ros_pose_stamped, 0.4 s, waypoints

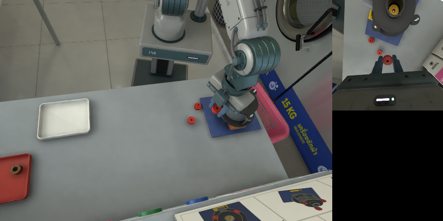R 558 156 967, 0 1 -100, 75 66 0, 27. Camera 844 -38 1463, -46 7 -88, -6 99 11
pose: {position: {x: 0.5581, y: 0.1556, z: 0.9666}, orientation: {x: -0.413, y: -0.911, z: -0.002, w: 0.002}}
gripper: {position: 0.0266}

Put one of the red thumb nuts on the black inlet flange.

pose: {position: {x: 0.5173, y: 0.1827, z: 0.9912}, orientation: {x: -0.013, y: -1.000, z: -0.003, w: 0.005}}
gripper: {position: 0.0000}
